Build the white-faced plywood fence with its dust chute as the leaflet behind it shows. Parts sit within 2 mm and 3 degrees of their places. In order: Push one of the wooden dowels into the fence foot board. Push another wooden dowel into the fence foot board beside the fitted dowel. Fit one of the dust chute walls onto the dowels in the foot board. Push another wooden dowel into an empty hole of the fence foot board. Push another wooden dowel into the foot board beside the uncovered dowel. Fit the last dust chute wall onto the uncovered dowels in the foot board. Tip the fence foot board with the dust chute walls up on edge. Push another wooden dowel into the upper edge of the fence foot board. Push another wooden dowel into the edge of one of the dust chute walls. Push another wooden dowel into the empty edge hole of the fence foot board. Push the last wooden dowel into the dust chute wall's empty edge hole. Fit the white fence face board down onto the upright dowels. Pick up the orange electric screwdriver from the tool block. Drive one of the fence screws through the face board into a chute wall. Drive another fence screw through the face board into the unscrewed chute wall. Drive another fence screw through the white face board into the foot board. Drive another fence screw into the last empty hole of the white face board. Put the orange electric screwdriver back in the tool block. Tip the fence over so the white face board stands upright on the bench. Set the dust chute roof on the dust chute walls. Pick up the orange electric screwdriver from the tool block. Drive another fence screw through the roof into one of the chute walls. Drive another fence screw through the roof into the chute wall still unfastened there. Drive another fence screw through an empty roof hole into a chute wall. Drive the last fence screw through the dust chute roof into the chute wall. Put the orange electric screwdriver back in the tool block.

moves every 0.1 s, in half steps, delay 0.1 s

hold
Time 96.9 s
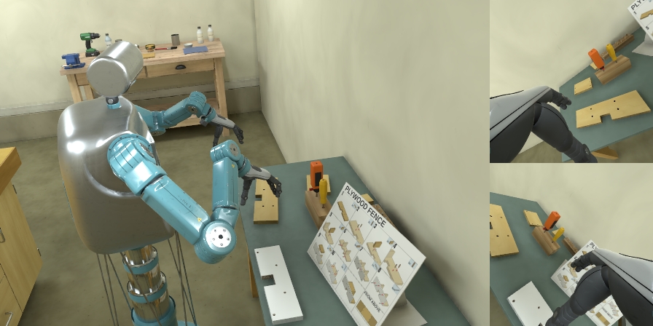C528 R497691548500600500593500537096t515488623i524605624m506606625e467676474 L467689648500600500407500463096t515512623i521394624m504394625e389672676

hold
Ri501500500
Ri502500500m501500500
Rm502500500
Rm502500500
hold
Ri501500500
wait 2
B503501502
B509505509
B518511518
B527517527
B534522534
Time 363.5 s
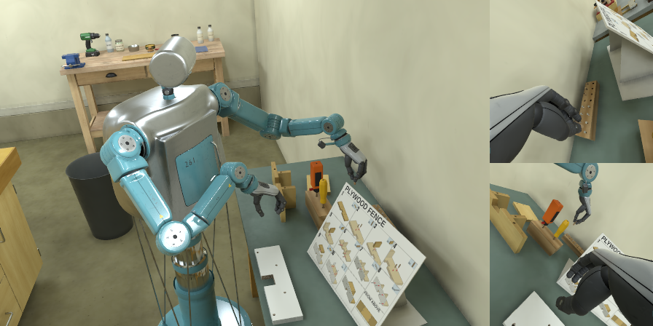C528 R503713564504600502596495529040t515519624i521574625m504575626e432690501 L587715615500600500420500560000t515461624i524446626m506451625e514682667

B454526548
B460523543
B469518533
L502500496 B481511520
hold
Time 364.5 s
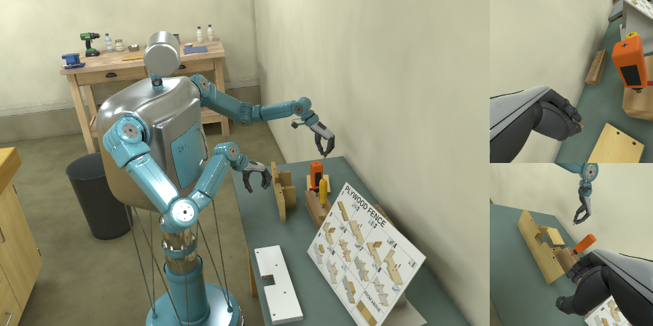C528 R494713600504600502590495544040t515519624i521574625m504575626e435690529 L568715664500600500411500546000t515461624i524446626m506451625e484682708

hold
hold
hold
L469504508500508500500
L437508513500514500500
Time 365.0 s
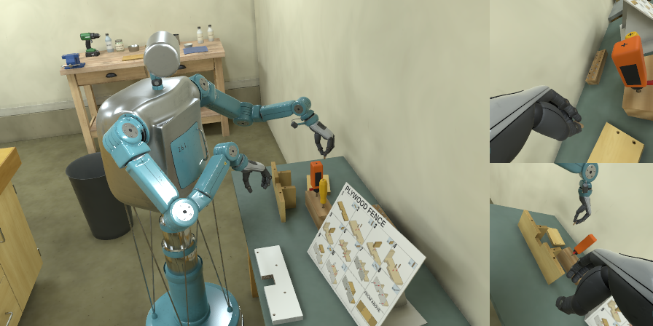C528 R494713600504600502590495544040t515519624i521574625m504575626e435691529 L567715664500600500412500547000t515461624i524446626m506451625e484682708

L410512519500520500500
L396512523500524500500
L389514525500526500500
L387514524500526502500e413482560
L387516524500526502500e410482550
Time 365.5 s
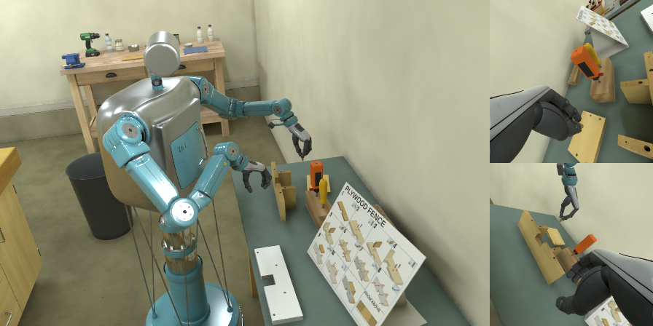C528 R494713600504600503590495544040t515519624i521574625m504575626e435691529 L542719670501600500423501564000t515461624i524446626m506451625e467680724

L389516525500526502500e407484539
L398516524500524502500e411488528
L412518522500522502500
L443524514502514500500
L477530505
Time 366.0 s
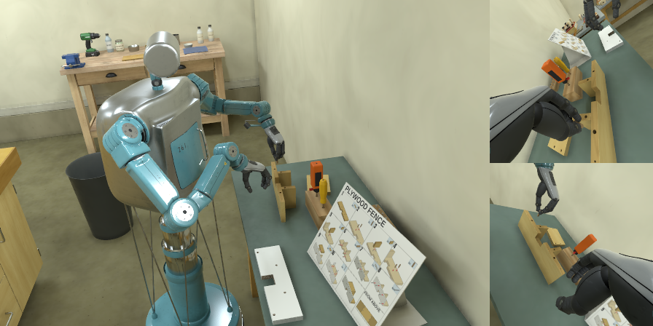C528 R494713600504600503590495544040t515519624i521574625m504575626e435691529 L516723676500600500438500578000t515461624i524446626m506451625e443677733

L494526501
L500518500500500502500
hold
L500502500
hold
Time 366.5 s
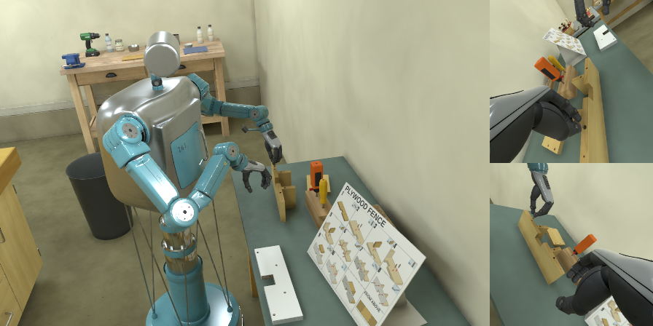C528 R494713600504600502590495544040t515519624i521574625m504575626e435691529 L514728677500600500439500579000t515461624i524446626m506451625e440678733

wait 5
L500500498
hold
hold
hold
L500508500
L500516498
L502516498
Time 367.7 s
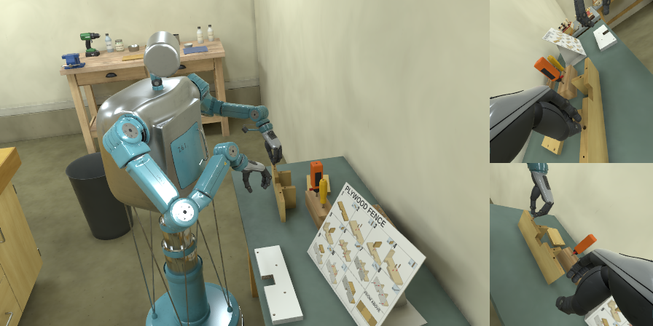C528 R494713600504600502590495544040t515519624i521574625m504575626e435691529 L514728676500600500439500579000t515461624i524446626m506451625e440678733

L502512500
L500508500
L500504500
hold
hold
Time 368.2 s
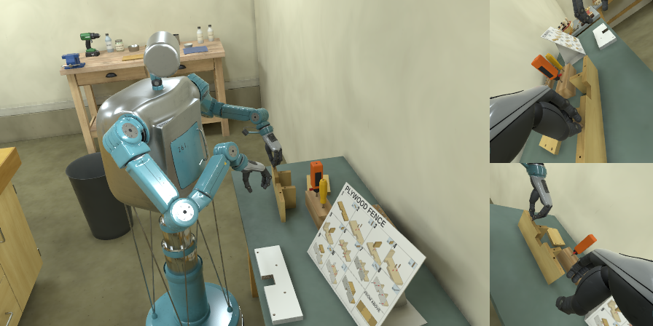C528 R494713600504600502590495544040t515519624i521574625m504575626e435691529 L514731676500600500439500579000t515461624i524447625m506452625e440679732

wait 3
Lt501498499i499501499m500499500
Lt501502500i500497500m500493501
Lt501507500i500492500m500487501
Lt500508500i501491500m500486501
Lt500507500i500493500m500490500
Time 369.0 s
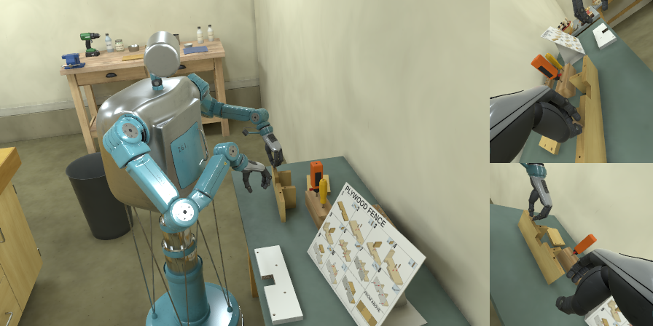C528 R494713600504600502590495544040t515519624i521574625m504575626e435691529 L514731676500600500439500579008t515465624i524442625m506443625e440679732

L500500500m500496500
hold
hold
L500496500
L500486498
L503478496
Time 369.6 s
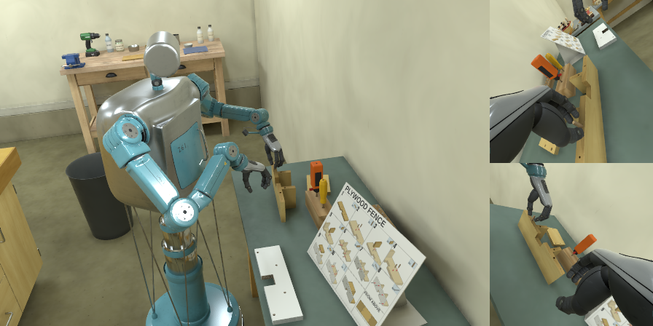C528 R494713600504600502590495544040t515519624i521574625m504575626e435691529 L514731676500600500439500579019t515470624i524437625m506437625e440679732

L503476496
L505480495
L508486489
L512494486
L512500486
